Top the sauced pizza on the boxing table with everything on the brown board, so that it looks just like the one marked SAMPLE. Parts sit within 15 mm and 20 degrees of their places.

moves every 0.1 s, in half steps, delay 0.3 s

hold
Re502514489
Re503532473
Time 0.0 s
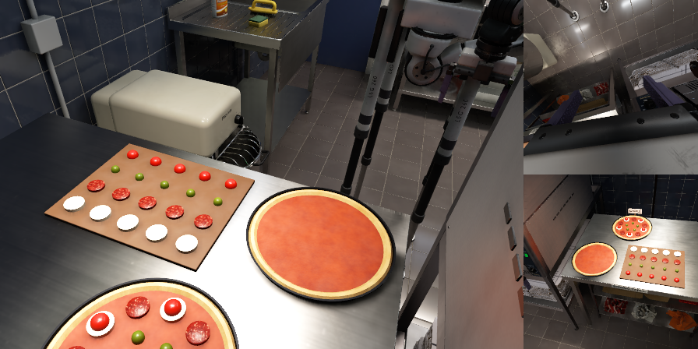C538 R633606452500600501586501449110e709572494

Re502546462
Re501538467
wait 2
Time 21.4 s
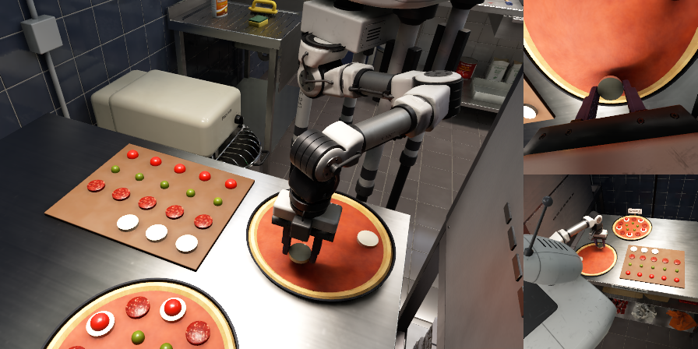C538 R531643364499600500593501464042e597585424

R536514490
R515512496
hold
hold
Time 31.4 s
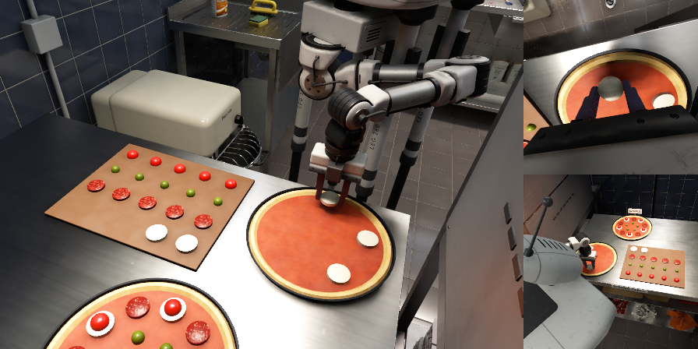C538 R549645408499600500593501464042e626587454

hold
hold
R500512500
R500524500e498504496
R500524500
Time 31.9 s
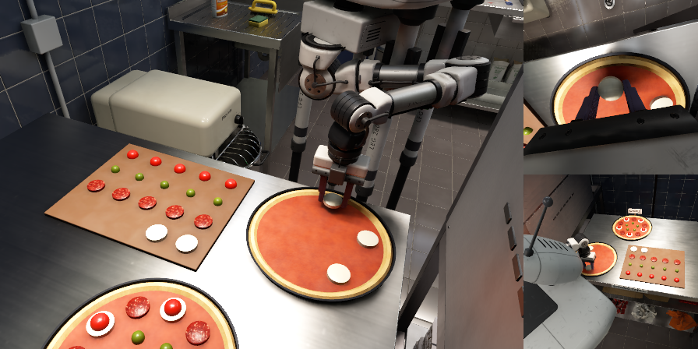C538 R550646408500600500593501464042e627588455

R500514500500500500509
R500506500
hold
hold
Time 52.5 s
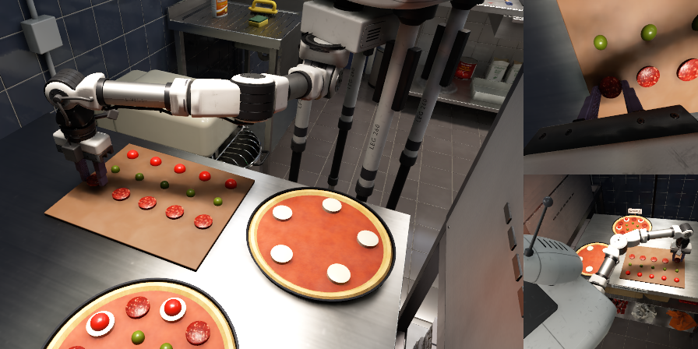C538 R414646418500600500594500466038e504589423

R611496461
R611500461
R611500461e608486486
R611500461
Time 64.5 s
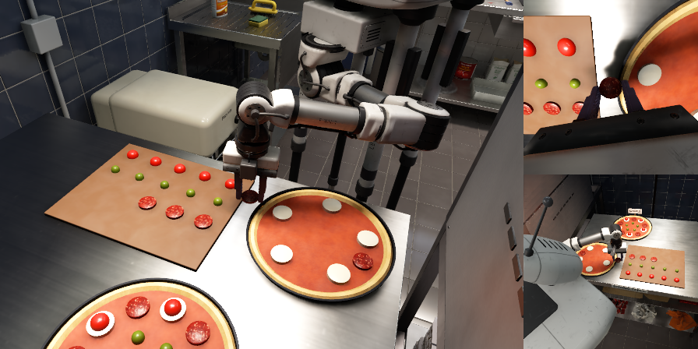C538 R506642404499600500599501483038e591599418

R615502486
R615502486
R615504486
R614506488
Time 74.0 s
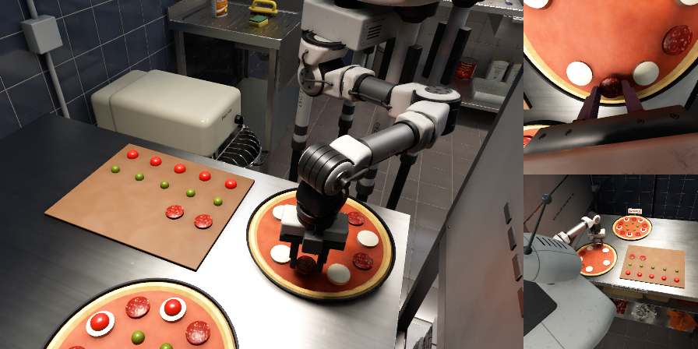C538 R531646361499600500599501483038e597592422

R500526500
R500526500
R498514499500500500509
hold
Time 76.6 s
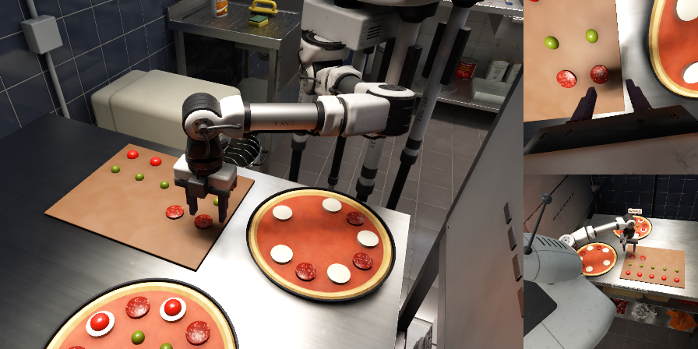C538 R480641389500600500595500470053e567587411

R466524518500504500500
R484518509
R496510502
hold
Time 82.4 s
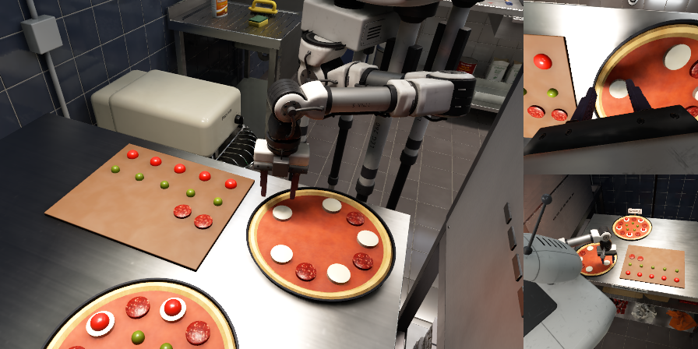C538 R516641406500600500600500492053e603585428

R386504486499466502500
R388508487499466502500
R397512489499468502500
R413516490499468502500
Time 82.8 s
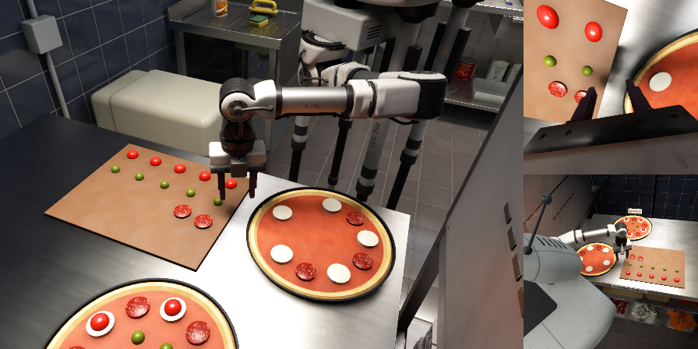C538 R494641403501600500599499514053e582582417

R436520491499470502500
R458522494499474502500
R476518496499482502500
R489514498500490500500
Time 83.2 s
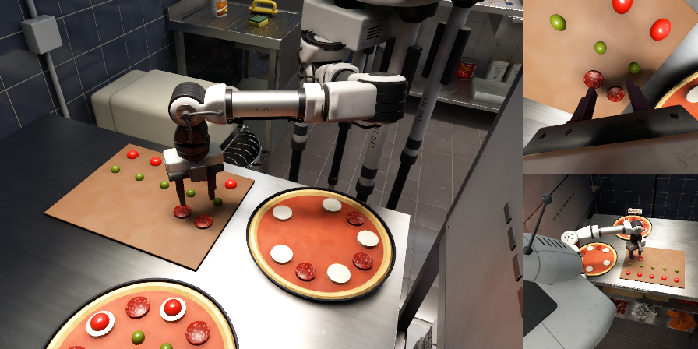C538 R473643401500600500593500537053e562581412

R496508499500496500500
hold
R500502500
hold
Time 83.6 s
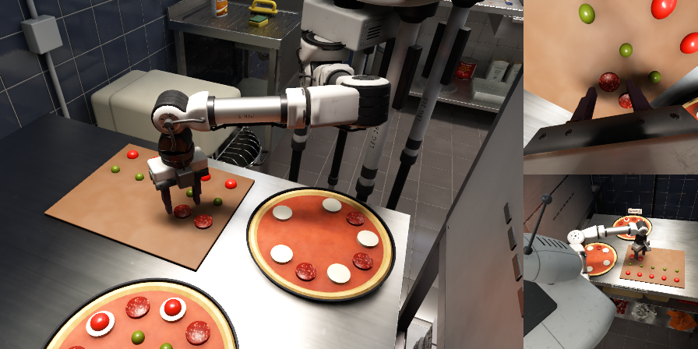C538 R467647400500600500587500550053e556583411

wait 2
R499514502
R496524502
R496522502
R497512501
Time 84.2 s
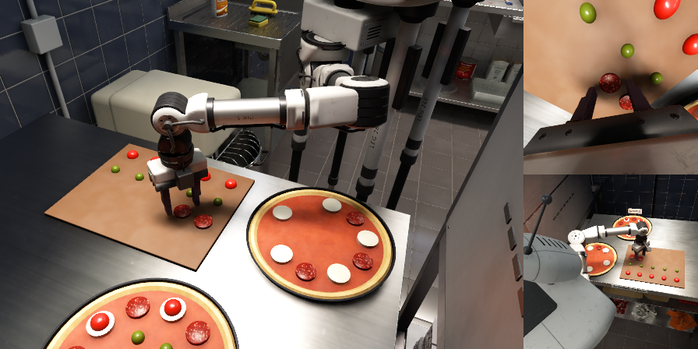C538 R467647400500600500587500550053e556583411

hold
hold
R501500498500498500485
hold
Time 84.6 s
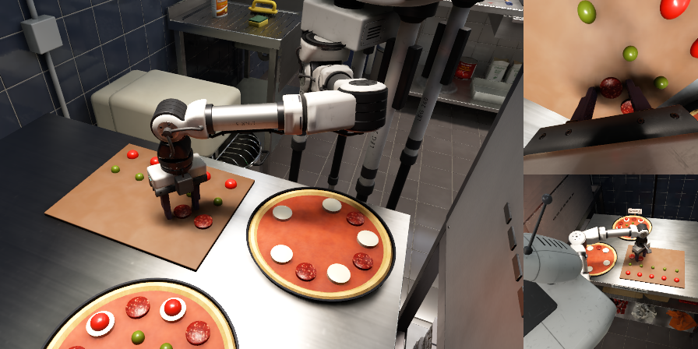C538 R466651400500600500587500550053e555585410

hold
hold
hold
hold
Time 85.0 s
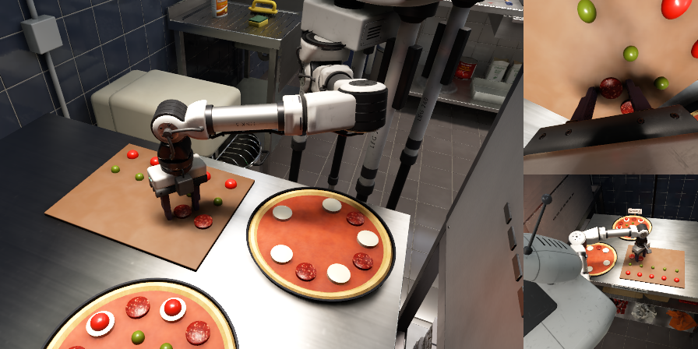C538 R466651400500600500586500551053e555585410

hold
hold
hold
hold
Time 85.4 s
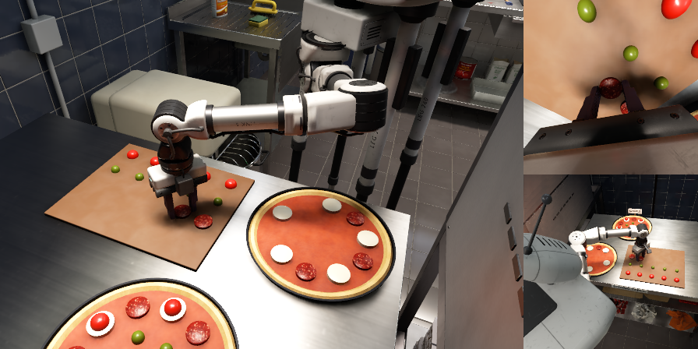C538 R466651400500600500586500551039e555585410

R501480503
R504460501
R530454491
R561464481
R590478474
R605488469
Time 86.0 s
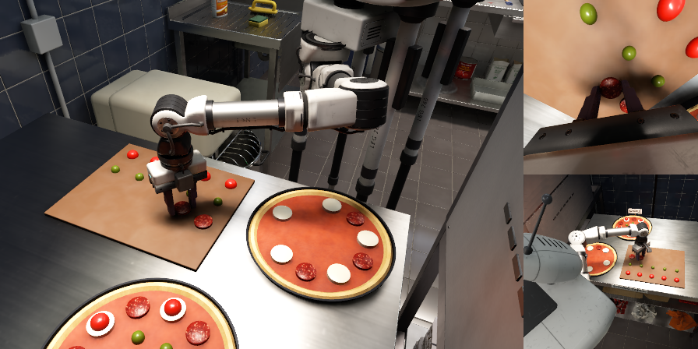C538 R466647400500600500586500551038e556583411

R611496468
R612500467
R612502467e590502534
R609506467e585502538
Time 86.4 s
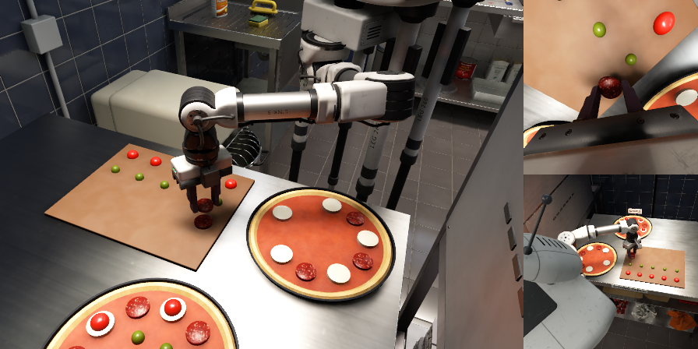C538 R482642396500600500586500551038e570581414

R594510472
R575516478
R546518485
R524516492
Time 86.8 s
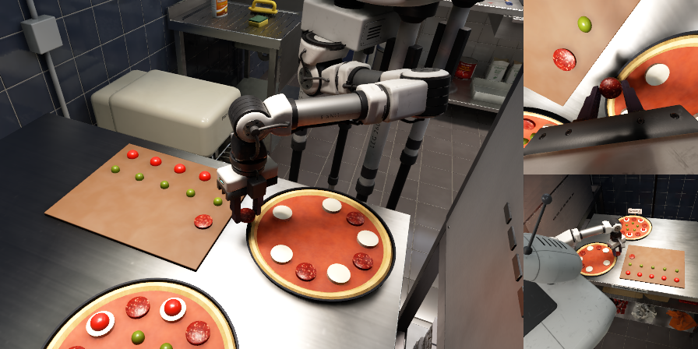C538 R505642389500600500586501551038e589581420

R507510497
hold
hold
hold
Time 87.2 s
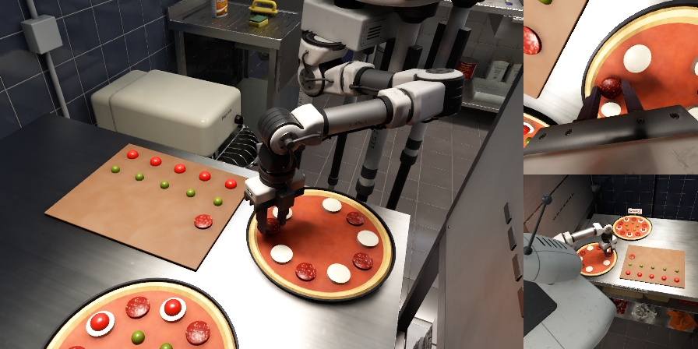C538 R515646386500600500586500551038e597583424

R500512500
R500526500
R500526500
R500514500500500500509
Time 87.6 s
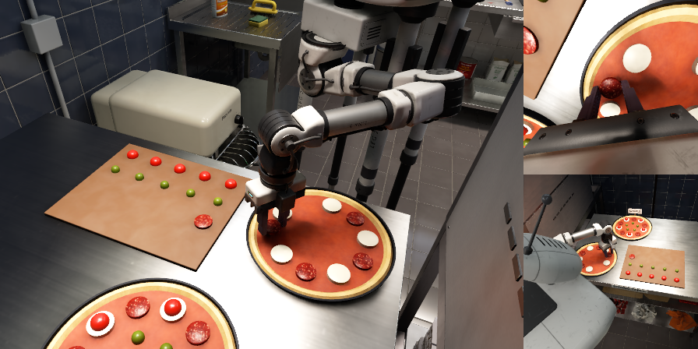C538 R516646386500600500586500551038e597584424

R500504500
hold
hold
hold
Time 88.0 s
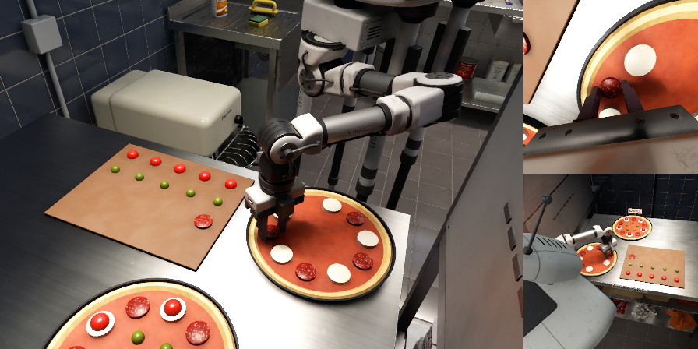C538 R516650386500600500586500551038e597585424

hold
R500490500
R499478502500502500506
R496466502500506500500
R489462502500510500500
R472466505500520500500
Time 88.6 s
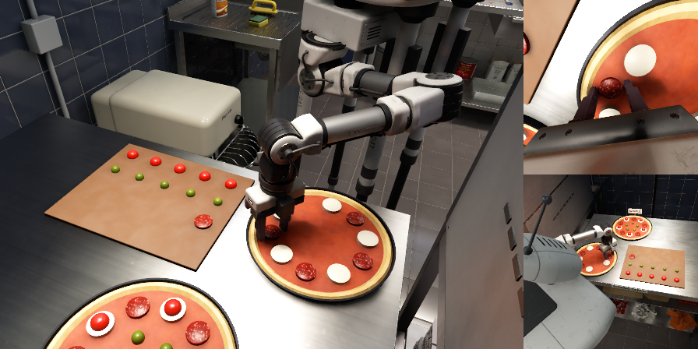C538 R516650386500600500586500551047e597585424

R456476509500530500500
R447486510500536500500
R443492510500538500500
R443496510500538500500
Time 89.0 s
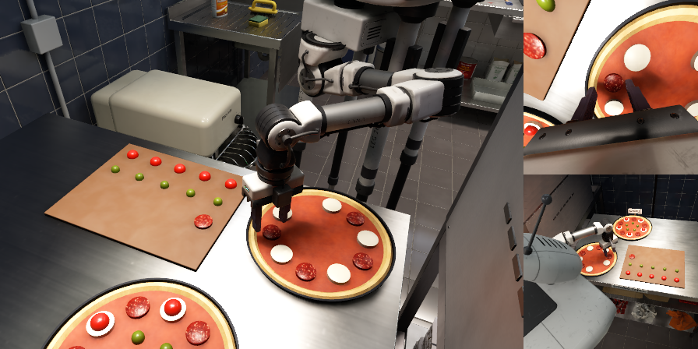C538 R513643386500600500590500544053e595583423

R442498511500538500500
R442500511500536500500
R442502511500536500500
R444504511500536500500
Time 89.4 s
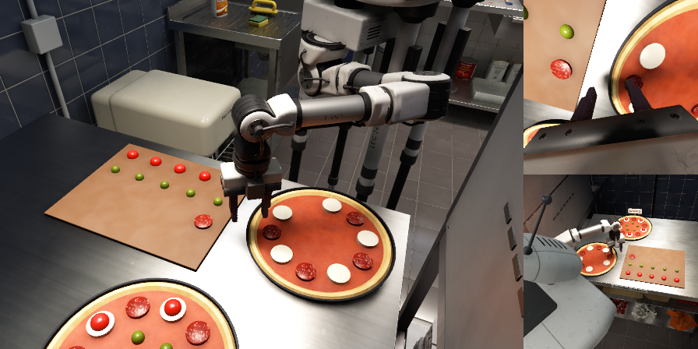C538 R502641388500600500598500519053e587583419

R444506511500536500500
R444512511500536500500
R447518510500536500500
R459522507500530500500
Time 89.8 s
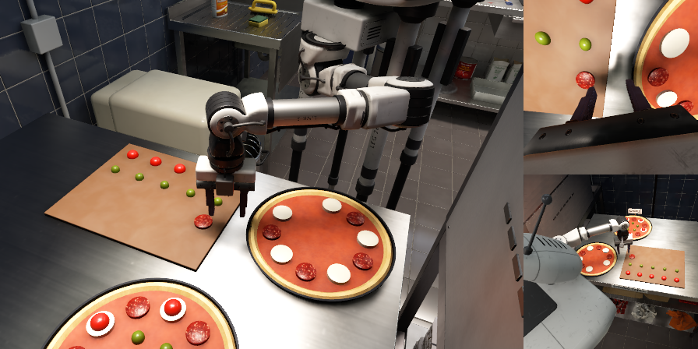C538 R490641391500600500600500494053e577585414

R473524504499524502500
R486520503499514502500
R494514501
hold
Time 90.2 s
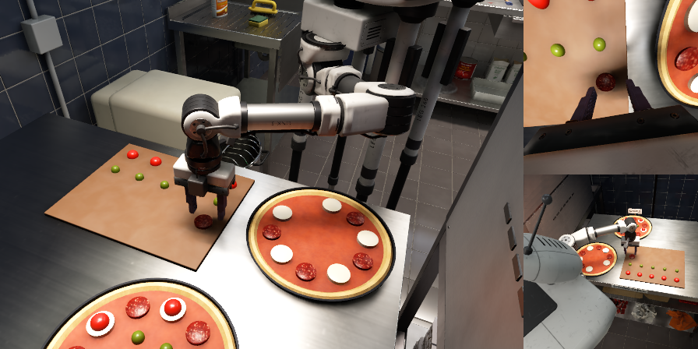C538 R480644392500600501595500470053e568587411

R500502500
hold
hold
R500514500
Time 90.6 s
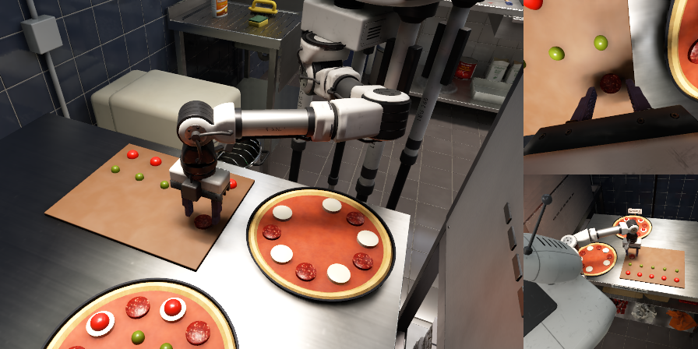C538 R478647393500600500593500464053e567589410

R500524500
R500522500
R500512500
R500504500
hold
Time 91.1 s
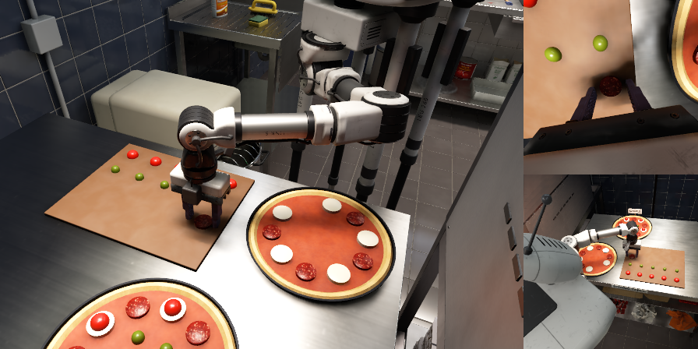C538 R478650393500600500593501464053e567590410

R500500500500500500485
hold
hold
hold
hold
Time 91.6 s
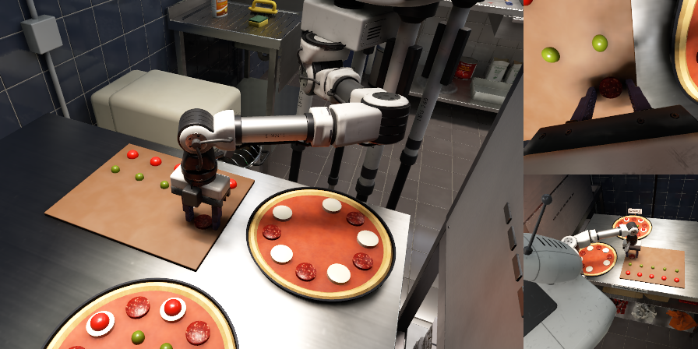C538 R478651393499600500593501464053e567591410

hold
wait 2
R500482500
R504464501
R527456506
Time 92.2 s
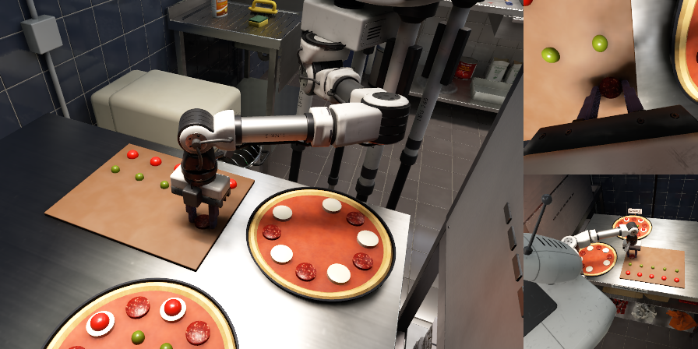C538 R478651393499600500593501464039e567591410

R553464514
R581476523
R596486526
R604494529501500498500
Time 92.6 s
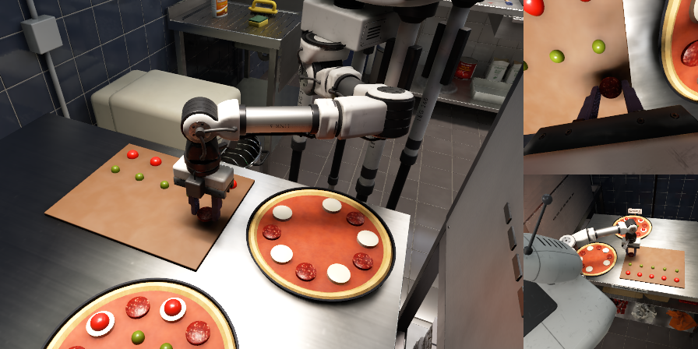C538 R482645394499600500593501464038e569588411

R605496527
R604500529
R605502527
R604506529
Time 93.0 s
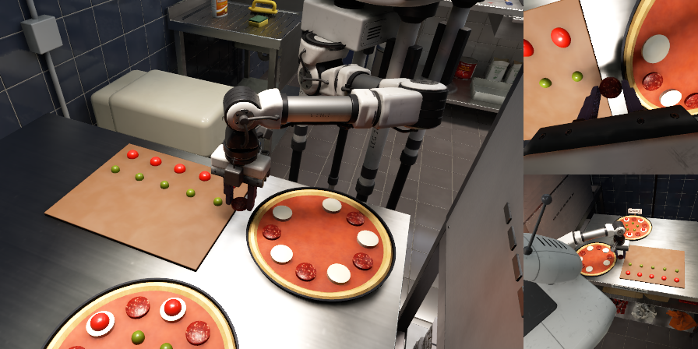C538 R501642399500600500593500464038e586586417

R602508528
R588510523e572506565
R570512518
R543514512
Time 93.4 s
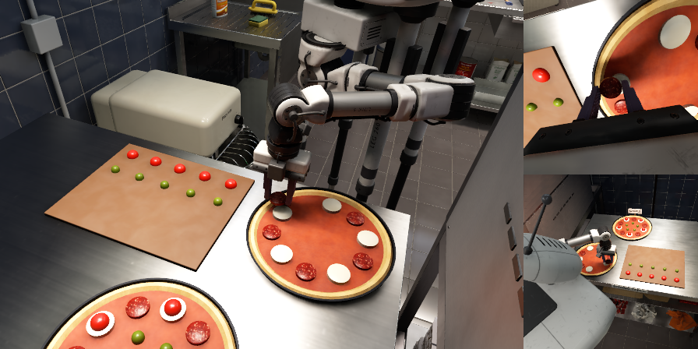C538 R521642405499600500593501464038e606588429

R523516506
R508510503
hold
hold
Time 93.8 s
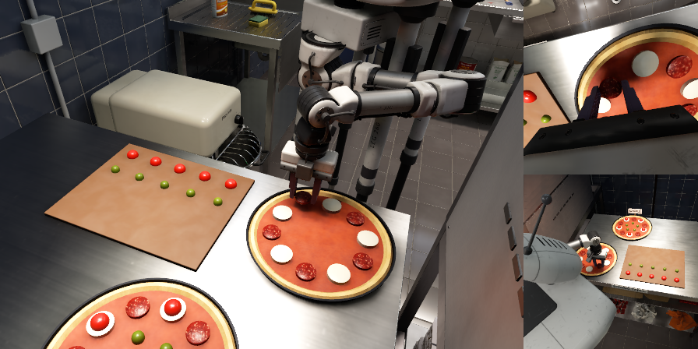C538 R534645408499600500593501464038e618590440

hold
R501514498
R501526498
R500524500
R500512500500500500508
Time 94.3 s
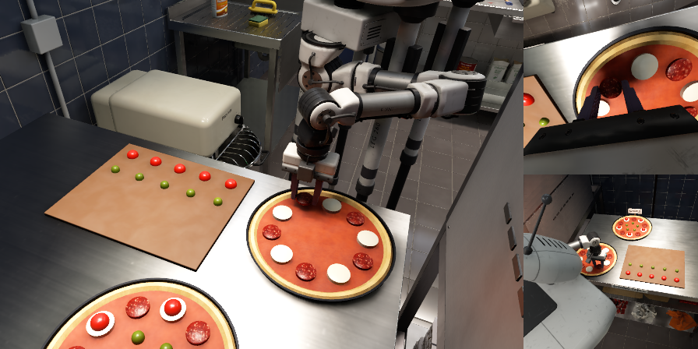C538 R534646408500600500593501464038e618591441

R500506500
hold
hold
hold
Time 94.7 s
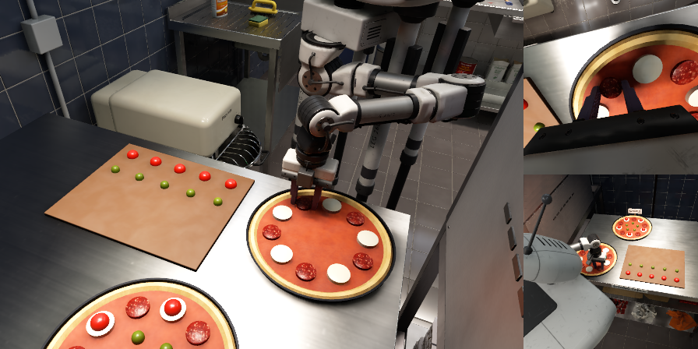C538 R535650408500600500593500464038e619592440

hold
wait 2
R499480502
R493460503500500500486
R468456508
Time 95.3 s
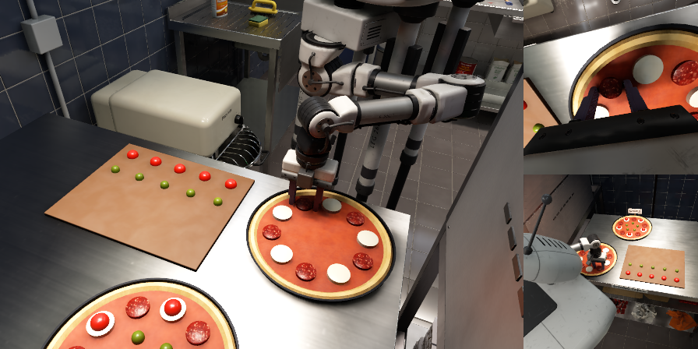C538 R535650408500600500593500464046e619593440

R437466515
R409478521
R394486525
R390494527
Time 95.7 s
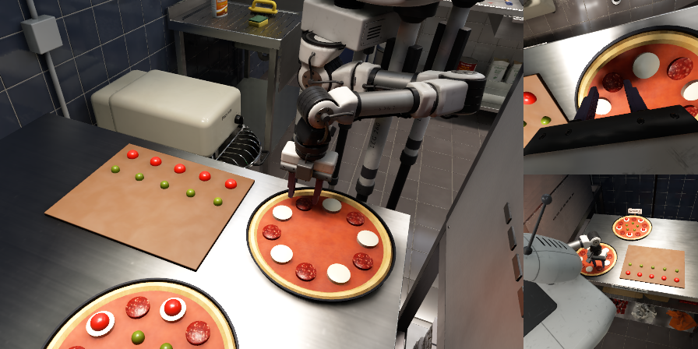C538 R532644409500600500593500464038e617590439

R389496529
R388498526
R388500526
R390500527499500502500
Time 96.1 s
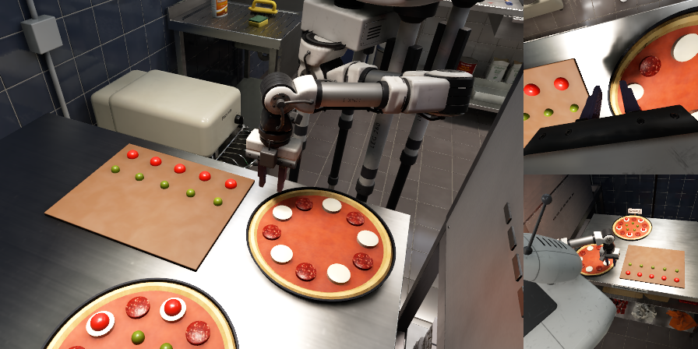C538 R513641414500600501593500464032e601584427

R389498529
R389500529
R390500527
R390500527
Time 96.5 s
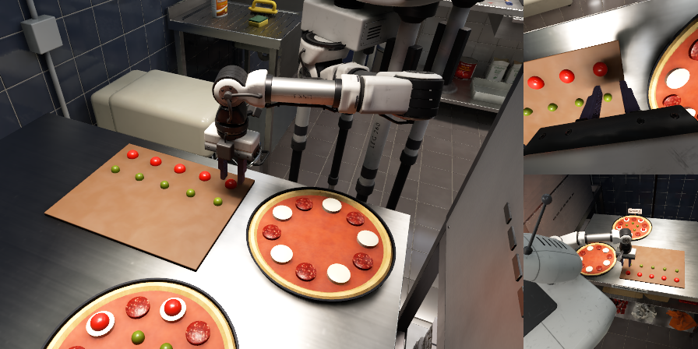C538 R490641419501600500593500464032e580581416

R390498527
R390500527
R390500527
R390502527
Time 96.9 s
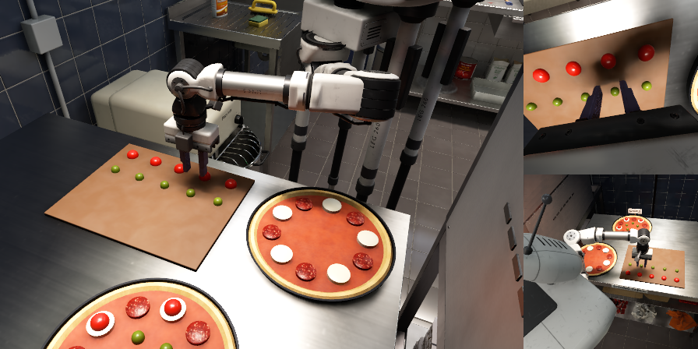C538 R468641424501600500593500464032e557580412

R390502527
R391506526
R394510525
R408514522
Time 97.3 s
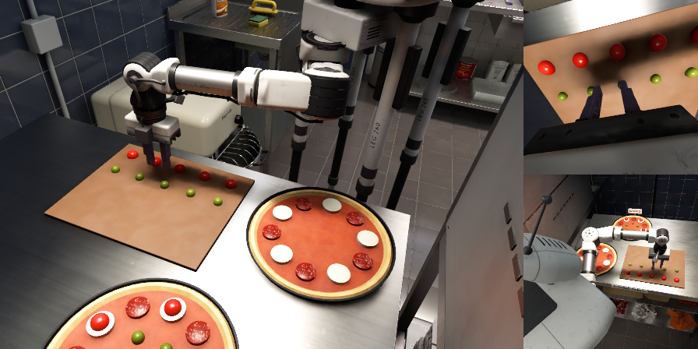C538 R446641430501600500593499464032e534581413

R428518517
R457520510
R479518503
R493510500
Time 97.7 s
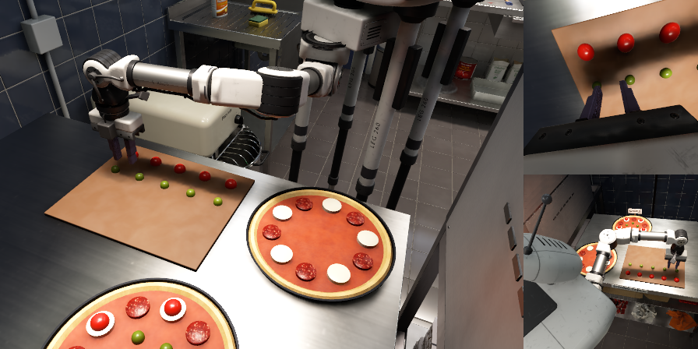C538 R425643435501600500593499464032e513584419

hold
R500500500
hold
hold
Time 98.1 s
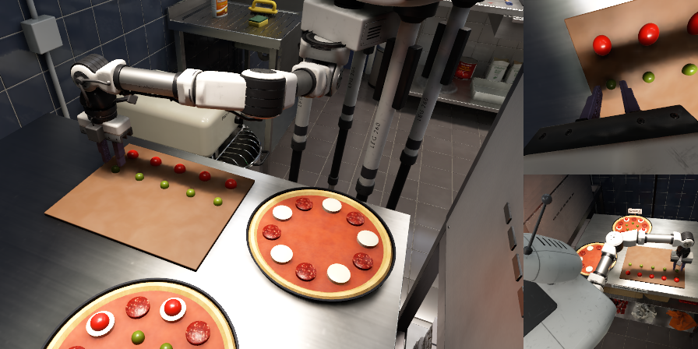C538 R418646436501600500593499464032e507586421

R498518496502500501497
R497532493
R499532494500500500500
R499516497
R500506500
R500502500500500500497
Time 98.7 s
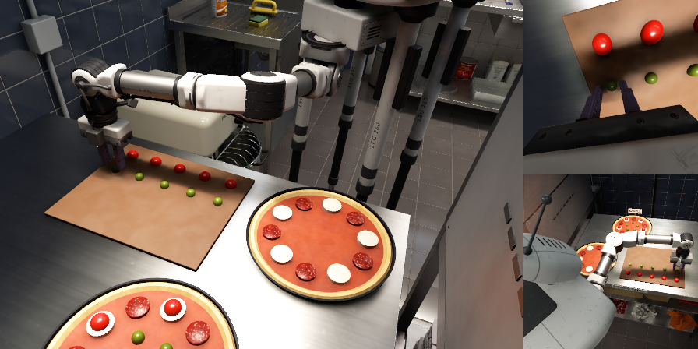C538 R418649436500600500593500464032e507588420

hold
R500500500500500500497
hold
R500500500500500500497
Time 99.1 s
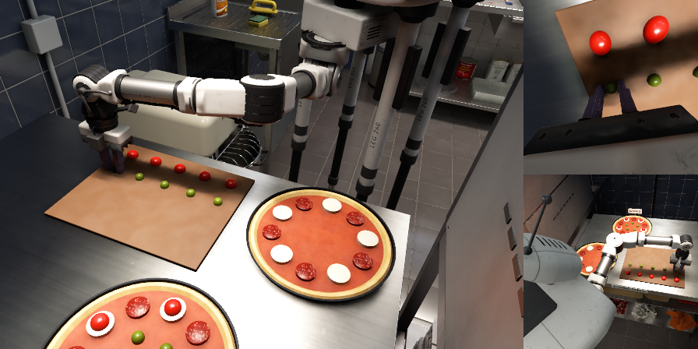C538 R418651436500600500593500464026e507589420

hold
R500500500500500500497
R500486500
R502466501500500500497
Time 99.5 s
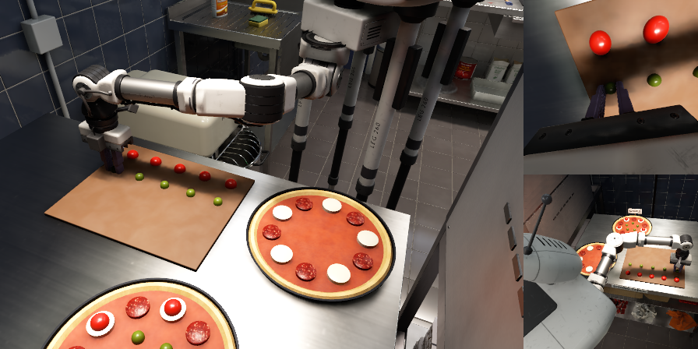C538 R418651436500600500593500464020e507589420

R520456492500500500497
R549462477500500500497
R578474463500500500497
R595484455e596476468
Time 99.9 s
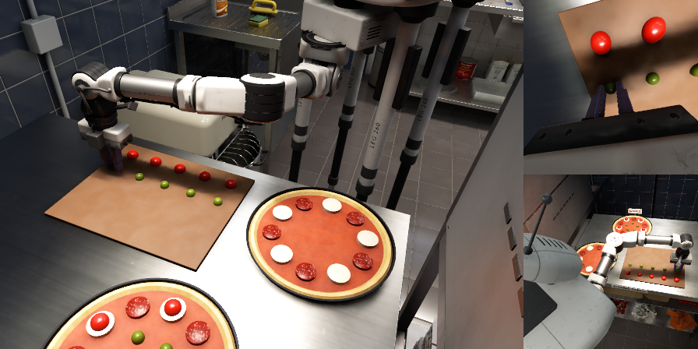C538 R418648436500600500593500464019e507587420

R603492454
R604496452
R604498452
R604500452
